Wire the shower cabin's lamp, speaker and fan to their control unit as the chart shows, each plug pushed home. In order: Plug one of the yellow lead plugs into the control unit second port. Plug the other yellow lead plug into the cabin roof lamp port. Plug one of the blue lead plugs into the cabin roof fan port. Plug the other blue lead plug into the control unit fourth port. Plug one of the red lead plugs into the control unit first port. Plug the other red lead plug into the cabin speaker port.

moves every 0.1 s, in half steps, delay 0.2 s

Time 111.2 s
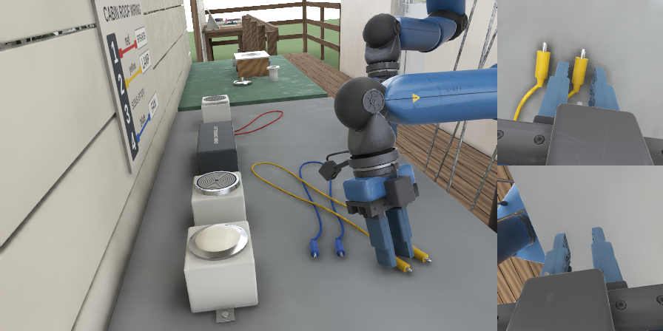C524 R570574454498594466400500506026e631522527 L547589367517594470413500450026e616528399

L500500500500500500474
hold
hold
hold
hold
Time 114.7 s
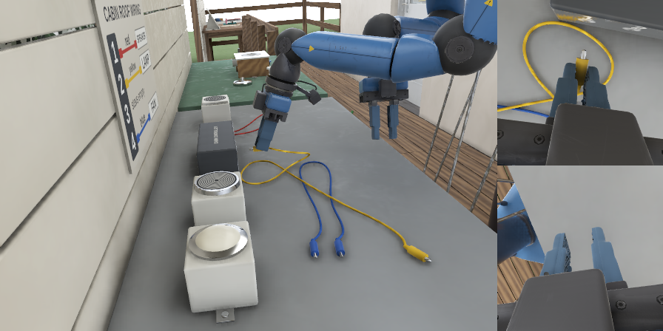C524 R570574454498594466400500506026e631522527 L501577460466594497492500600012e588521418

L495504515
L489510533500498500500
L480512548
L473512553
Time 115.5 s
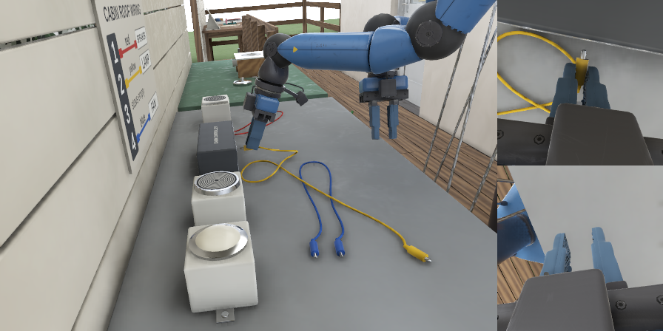C524 R570574454498594466400500506026e631522527 L493580472466594496491500600012e578514427

L479498497
R500500500 L475498497
L475498497
L473498498
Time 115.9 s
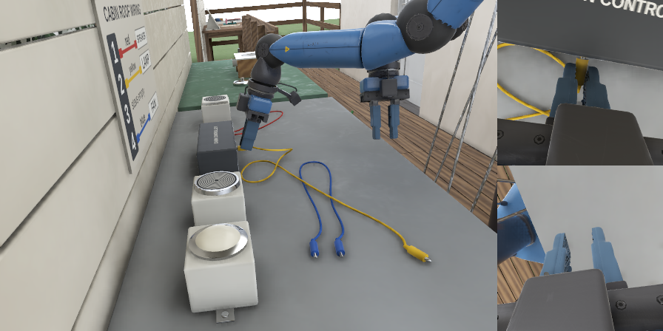C524 R570574454498594466400500506026e631522527 L491580472468595497491500600012e574512428

hold
hold
L487498499
L496498499
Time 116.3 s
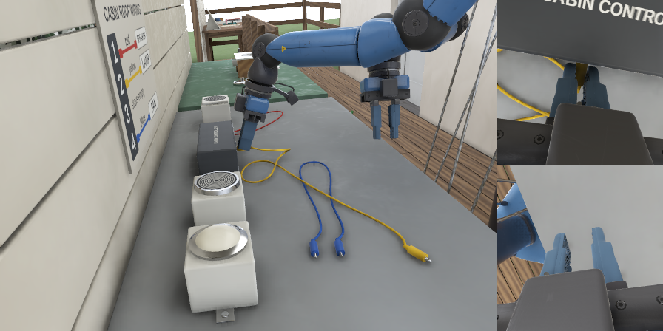C524 R570574454498594466400500506026e631522527 L490580472468595497491500600012e573511429

L500498500
L502498500
hold
hold
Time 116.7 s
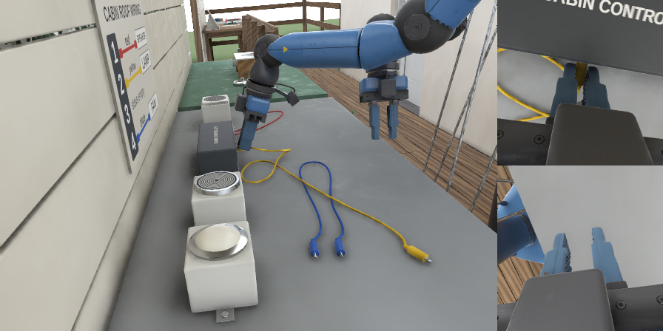C524 R569574454498594466400500506026e630522527 L490580472467594497491500600012e575513428

hold
hold
hold
L502498500500500500515
hold
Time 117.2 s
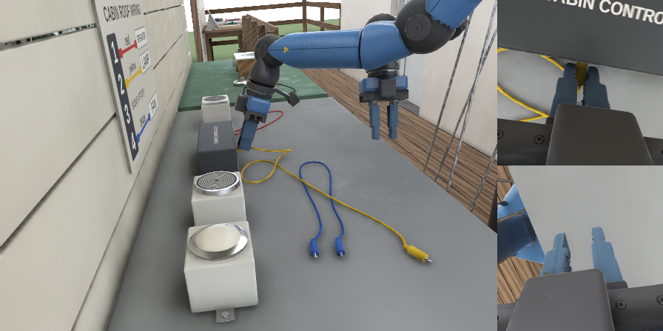C524 R570574454498594466400500506026e631522527 L490580472466594497491500600012e575513428

hold
hold
hold
hold
L502496500
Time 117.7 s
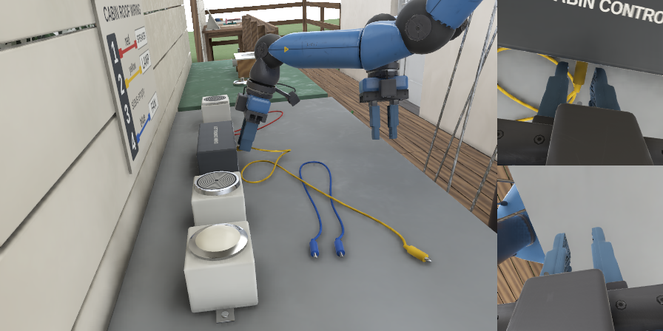C524 R570574454498594466400500506026e631522527 L490580472466594497491500600027e575513428

L504488501
L513478493500496500500
L522470479500488500500
L536472457500476500500
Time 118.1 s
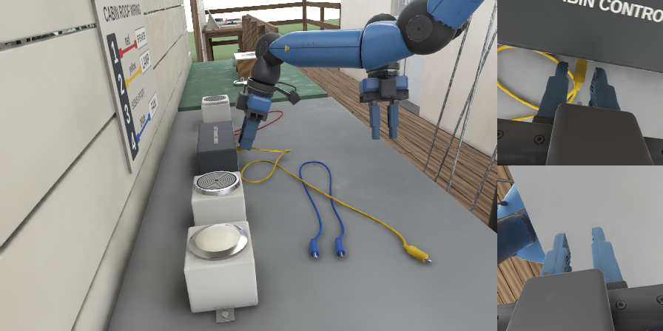C524 R570574454498594466400500506026e631522527 L491578472466594497491500600027e577514427

L546478432500462500500
L553486415500452500500
L557488407498448500500
L559490405498448498500
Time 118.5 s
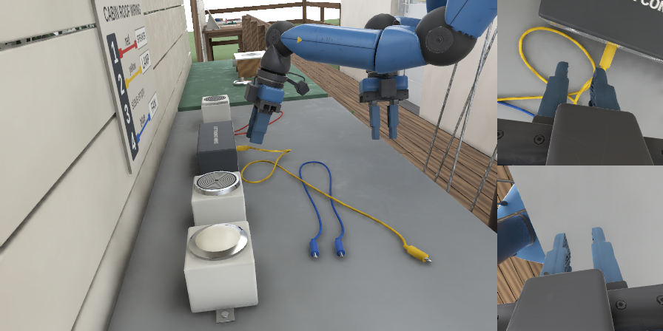C524 R570574454498594466400500506026e631522527 L500572460467594490469499595027e586520419

L558490403500448498500
L561490405500446500500
L561490405498446500500
L561494405498446498500
